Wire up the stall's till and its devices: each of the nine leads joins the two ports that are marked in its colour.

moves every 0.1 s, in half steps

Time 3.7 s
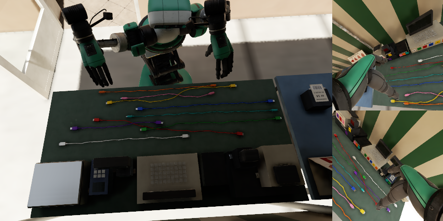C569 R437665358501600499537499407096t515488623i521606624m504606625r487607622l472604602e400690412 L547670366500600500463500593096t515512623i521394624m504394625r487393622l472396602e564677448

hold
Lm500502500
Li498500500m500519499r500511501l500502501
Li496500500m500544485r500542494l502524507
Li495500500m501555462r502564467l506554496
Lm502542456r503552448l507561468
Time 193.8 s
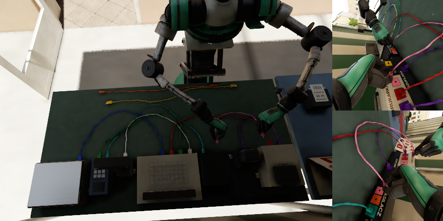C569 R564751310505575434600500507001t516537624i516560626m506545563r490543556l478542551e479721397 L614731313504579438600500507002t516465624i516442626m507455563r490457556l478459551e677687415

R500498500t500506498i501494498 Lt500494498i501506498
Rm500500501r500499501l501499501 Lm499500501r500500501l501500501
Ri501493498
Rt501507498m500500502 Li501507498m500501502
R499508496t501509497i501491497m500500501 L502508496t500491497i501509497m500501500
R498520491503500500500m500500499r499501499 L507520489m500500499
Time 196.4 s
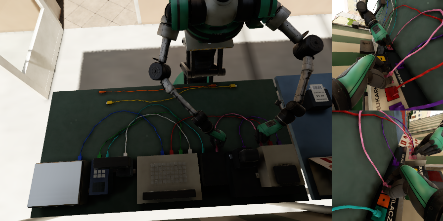C569 R566763300504578437600500506001t516537624i515560626m507545563r490543556l478542551e489721392 L616743303503581441600500505002t515465624i516442626m506455563r490457556l478459551e669693407

R497500492t499511496i502488496 L501498492
Rt499513496i502486496 L504498492
Rt500515495i503484495 L504500492t500489497i502511496
Rt500517494i503482493 Lt500487496i502513495
Rt500518493i504480492 Lt501485495i503515495
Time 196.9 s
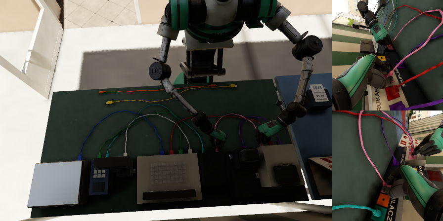C569 R566762300504578437600500506000t516537624i516560626m507545563r490543556l478542551e489721392 L616743302502581442600501505002t516465624i516442625m506455563r490457556l478459551e668693406

Lt501483494i503517494
Ri503480492 Lt501481493i503518493
Rt500519493 Li503519493
hold
Li502519492
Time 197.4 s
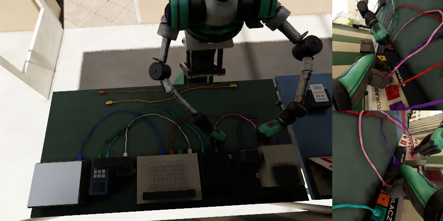C569 R565762300504578437600500506000t516537624i517560626m507545563r490543556l478542551e489721392 L616742302503581442600501505001t516465624i520443626m506455563r490457556l478459551e668693406

hold
hold
R498498491 L499498493
L500498490
R499500488 L501500489
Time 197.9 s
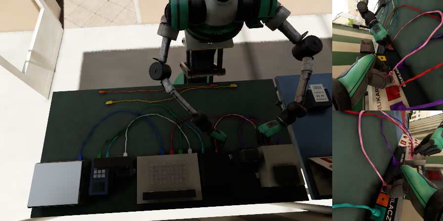C569 R565762300504578437600500506000t516537624i517560626m507545563r490543556l478542551e489721392 L616742302502581442600501505001t516465624i516443625m506455563r490457556l478459551e668693406

R497506490 L501504489
R497508490 L504508489
R497508490 L504508489
R499504488
R499500488 L503500490
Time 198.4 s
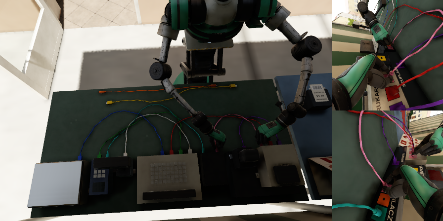C569 R565763299504578437600500506000t516537624i517560626m507545563r490543556l478542551e490721392 L616743302502581442600501505001t516465624i516443625m506455563r490457556l478459551e667694405

hold
R497500490
hold
hold
hold
R499502493 L502502493
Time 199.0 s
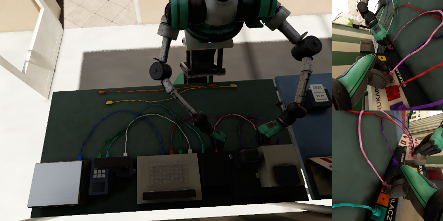C569 R565763299504578437600500506000t516537624i517560626m507545563r490543556l478542551e490721392 L616742302502581442600501505001t516465624i516443625m506455563r490457556l478459551e667694405

R499500496 L502500496
R499500498 L500500497
R499500498 L500500500
R499500498
L500500500
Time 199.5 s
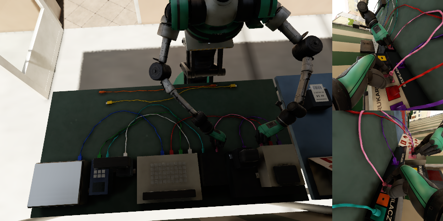C569 R565762299504578437600500506000t516537624i517559626m507545563r490543556l478542551e489721392 L616742302503581442600501505001t516465624i516443625m506455563r490457556l478459551e668694406

Lt500486496i502512496
Lt500488496i502510496
Rt501515495i501485495 Lt499493498i501506498
Rt500505499i500495499 Lt500498499i500502499
Rt500499500i500501500 Lt500501500i500501500
Rt500499500i501501500 Lt500501500i500500499
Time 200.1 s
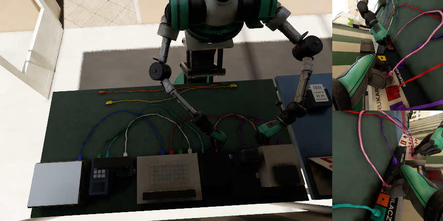C569 R565762300504578437600500506001t516536624i516561626m507545563r490543556l478542551e489721392 L616742302503581442600501505003t515467624i516441626m506455563r490457556l478459551e668693406

Rt500498500i501501500 Lt500502500i500499500
Rt500498500i500502500 Lt500502500i500498500
Rt500493500i500505500m500500502r500499501l500499501 Lt500505500i499494500m500500502r500501501l500501501
Ri499505499m500499505r500500503l500500503 Lr500502504l500501504
Ri499502499m500499504r500499504l500499504 Lt500502500m500501507r500501504l500501503
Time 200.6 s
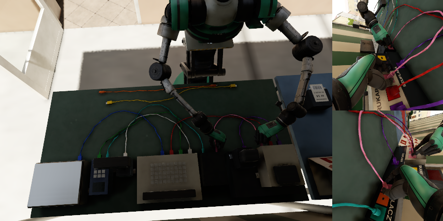C569 R565762299504578437600500506010t516530624i516566626m507544565r490542557l478541552e489721392 L616742302503581442600501505010t515471624i515436625m506455564r490458558l478459552e668693406

Rm500500506r500497505l501498506 Lm500501504r500501507l501501506
Rm500500503r500498506 Lm500501507l501501504
Rl500499502 Lm500500505r500501505l501501504
Rm500500502r500501503l500500502 Lm500500505r500500502
Rr500500502 L503498500
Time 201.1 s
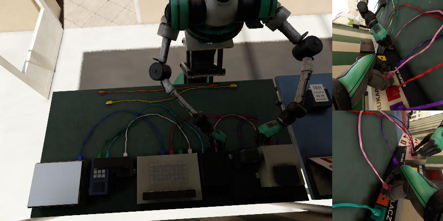C569 R565762299504578437600500506011t515528624i515566625m507544570r490540565l478540558e489721392 L616742302503581442600501505011t515471624i515434625m507457573r490460565l479461559e668694406

R500500503m500500502 L502500503r500500501l500500501
R500500510m500500502 L501502514e513492510
R500502516m500500502 L497504525
R499502521 L499502521
R500500520
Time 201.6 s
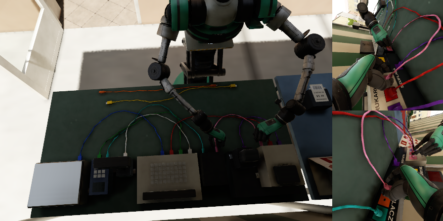C569 R565763302504578437600500506011t515528624i515566625m507543573r490540566l478540559e487722393 L616743305503581442600501505011t515471624i515434625m507457574r490460566l479461560e671692408

R500500513
hold
hold
hold
R500500500t500503500i500499500 L501502502t499498500i500503500
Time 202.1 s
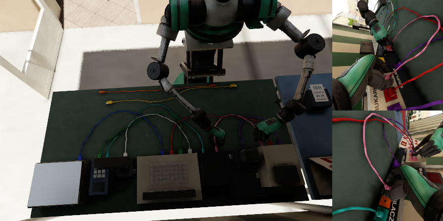C569 R565763303504578437600500506011t515528624i515566625m507543574r490540566l478540559e486722394 L616743305503581442600501505011t515471624i515434625m507457574r490460566l479461560e671693408

R500502500t500505500i500497500 L501504502t500496500i501505500
R503504500i500497500 L503508500i501505500
R503506500t500504500i500496500 L503506500t500496500i501505500
Rt499504500i500496500 L503504500t500497500i500505500
Rt499504500i500496500 Lt500497500i500505500
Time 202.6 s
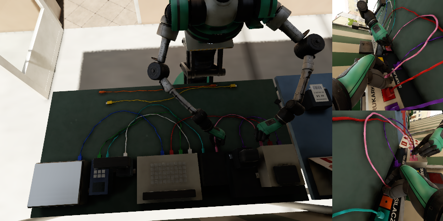C569 R566764303504578437600500506003t515534624i516562625m507543574r490540566l478540559e486723394 L616745305502581442600501505002t515466624i516441626m507457574r490460566l479461560e671693409

Rt499504500i500496500 Lt500497500i500505500
Rt500504500i500496500 Lt500496500i500500499
R501500494t500505500i500496500 L499498496t500498499i501504498
R500500490t500505500i500496500 L500498490t500494498i501508497m500500498r500500497l500500498
R500498487t500502499i500499499 L499496488t500493497i501510497m500500497l501500497
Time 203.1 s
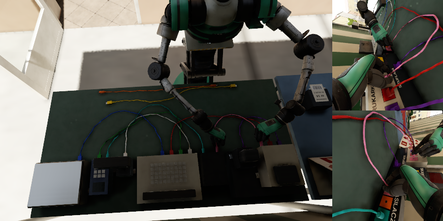C569 R566764303504578437600500506000t516539625i516557626m507543574r490540566l478540559e487722394 L616745305503582442600501505000t516466624i516444625m507457573r490460565l478461559e670693408

R499498488t500505498i501494498m500500499r500500499l501500499 L500496487t499491497i501509497m500500497r500500497
Rt499509496i502490496m500500497r500500497l501500498 Lt499489497i501509497m500500497r500500497l501499497
Rt499511496i502489496 Lt499488496i502509497m500500497r500500497
Rm500500497r500500497l501500497 Lt498489497m500500497r500500497l500500498
R499500493m500500497r500500497 L500498490m500500497r500500497l500500498
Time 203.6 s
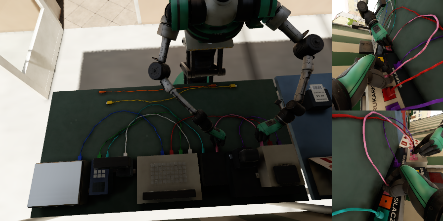C569 R566764302504578437600500506000t517540624i517556625m507544571r490540563l479540557e488722393 L616744305503582442600501505000t517466624i517445625m507456569r490460561l479460555e670693408

Rm500500497l501500498 Lm500500497l500500498
R499500488m500500497r500500497l500500498 L495496491m500500497r500499497l500499498
R496502485 L490494490
R496500482t498510496m500500497r500501497l500500498 L493496488m500499497l500499498
R496500478 L498500484t497489496r499499499
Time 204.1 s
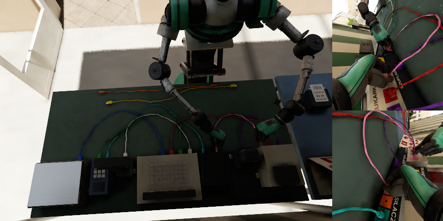C569 R565764302504578438600500506000t517540624i517556625m507544566r490540559l479540553e488722393 L615744305503582442600500505000t518465624i517445625m507456564r491459557l478459552e669693407

R494500477t499510496m500500497r500501498l500501498 L502502480
R494500477 L503502478
L503500478t495489497r500499499l500499500
R496500482m500501499r500501499l500501499 L503500478
L503500478
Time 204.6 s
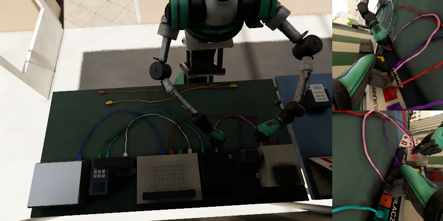C569 R565764301504578437600500507000t517540624i517556625m507544564r490541557l478541552e489722392 L616744304503582443600501505001t520466624i517445625m507455563r490458556l478458551e668694406

hold
Rr499501499 Lt492488496r500499500
Lt495489496i500511496
R495500481
R496502478 L498496484
R493502475 L495494487
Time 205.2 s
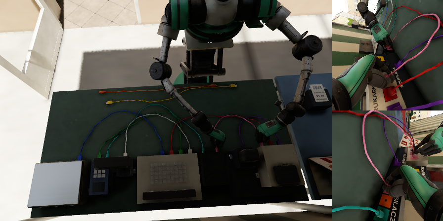C569 R565764301504578438600500507000t518541624i517556625m507545563r490542556l478542551e489722392 L616744303503582443600501505001t521467624i516445625m507455563r490457556l478458551e668694406

R493502472 L493494488
R493502468 L494496489
L496498485
L500502480
L500504477
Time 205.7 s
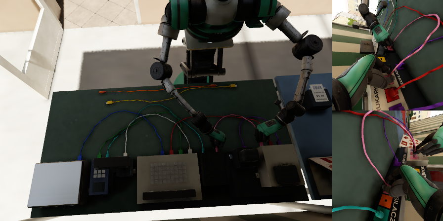C569 R566765300504578438600500507000t519541624i517555624m507545563r490542556l478542551e490721392 L615743303503581442600501505001t522466624i516445625m507455563r490457556l478458551e668693406

L502504473
L503504472
L504504469
hold
hold
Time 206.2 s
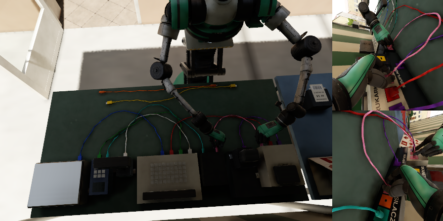C569 R566765300505578438600500507000t519541624i517555624m507545563r490542556l478542551e490721392 L615743302502582443600501505001t524466624i516445625m507455563r490457556l478458551e666694405

hold
hold
R494502477 L502502483
R495502484 L501500489
R496502488 L502500493
R498500494 L500500497
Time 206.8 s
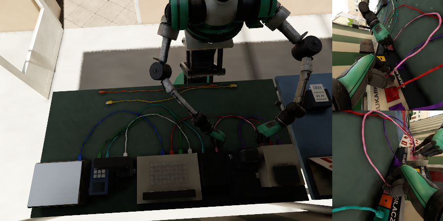C569 R566765300504578438600500507000t518541623i517555624m507545563r490542556l478542551e489722392 L615743302502582442600501505001t524466624i516445625m507455563r490457556l478458551e667694405

R498500501 L500498500
R501500504 L498498504
R501498504
Rt500507498i501493498r500501500
Rt499504499i500496499 Lt496489497i502511496
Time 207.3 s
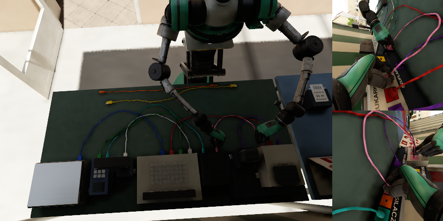C569 R565765301504578437600500506000t516541624i517555625m507545563r490543556l478542551e488722393 L615743303503581442600501505001t521466624i516445625m507455563r490457556l478458551e669694406

Rt499503499i500498499m500500501r500500501l501500501
Rm500500502r500499502l501499502
Rm500499503r500499502
Rr500500502l500499502
R502496503
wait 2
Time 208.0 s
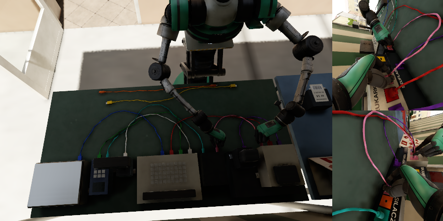C569 R566765301504578437600500506000t516540624i516556624m507544566r490542559l478540554e488722393 L615743303503581442600501505001t521466624i516445625m507455563r490457556l478458551e669694407

Rt500504499m500500501 Lt498489497
hold
Rt500502500i500499500 Lt499495498i501505498
Rt500500499i500501500m500500499 Lt499500500i500501500
Rt500499500m500500499 L500498503t500501500i500499500
Rt500498500i500502500 Lt500501500i500498500
Rt500498500i500503500 Lt500502500i500498500
Rt500497500 Lt499503500i499497500
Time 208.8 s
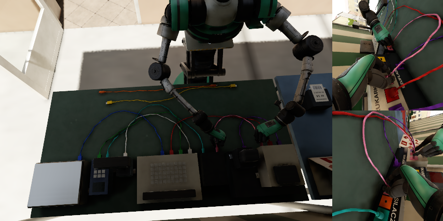C569 R566764302504578437600500506000t516537624i516558624m507544566r490542559l478540554e488722393 L615743303502581442600501505004t522468624i516442625m507455563r490457556l478458551e669694407

Rt500490500i499509500m500500502r500500502l500500502 Lt497509500i499490500m500500503r500502503l501502502
Rt500488500i499511500m500498504l500500503 Lt495508500i499489500m500501504r500501503l500501502
Ri499509501 Lt495505500m500501508r500502507l501502505
Rt499494500m499499504r500500502 Lt496501500i500495500r500501505l500500504
Rm499501505l500500502 Li500498500r500500504l500501503
